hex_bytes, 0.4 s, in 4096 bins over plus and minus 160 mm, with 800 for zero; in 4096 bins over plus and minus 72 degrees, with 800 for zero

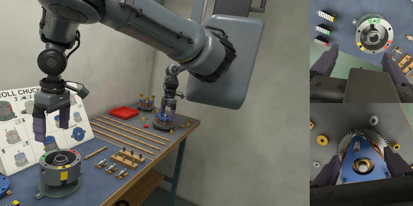R 135 444 1276, 0 100 0, 52 0 -85, 90. L -267 302 601, 0 100 0, 23 0 97, 94. Base. Camera 1376, 4 28 96, 99 -14 0

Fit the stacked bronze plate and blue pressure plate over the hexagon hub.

7FE7FF873800800800250800800800800800800000800800800
